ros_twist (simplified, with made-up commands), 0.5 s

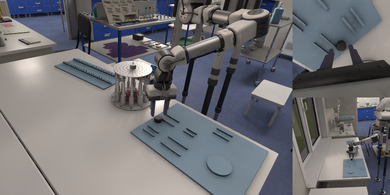R 654 180 51, 0 1 -100, 85 -53 0, 43. Base. Camera 1184 569 529, -64 -56 -53, -69 72 7

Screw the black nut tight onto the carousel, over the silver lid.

twist: {linear: {x: 0.000, y: 0.000, z: -0.046}, angular: {x: 0.00, y: 0.01, z: 0.01}}
gripper: {position: 0.043}
cmd_vel: {linear: {x: 0.000, y: 0.000}, angular: {z: 0.000}}
